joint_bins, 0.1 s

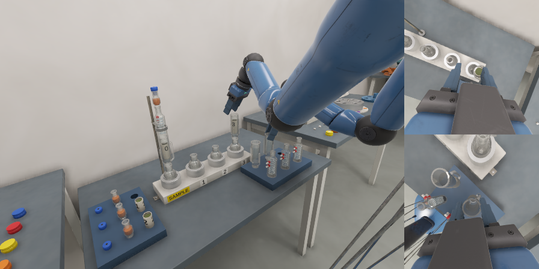R joints 6 10 105 17 -103 -51, 531 -202 157, 22 26 -94, 77 -64 0, 40. L joints -35 42 74 -21 -93 39, 661 -90 286, 50 9 -86, 17 -99 0, 48. Torso joints 655. Camera 41 509 533, 76 -53 -39, -60 -80 -9

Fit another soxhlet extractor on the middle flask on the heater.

127 130 133 127 123 136 81 134 119 143 130 124 121 130 128
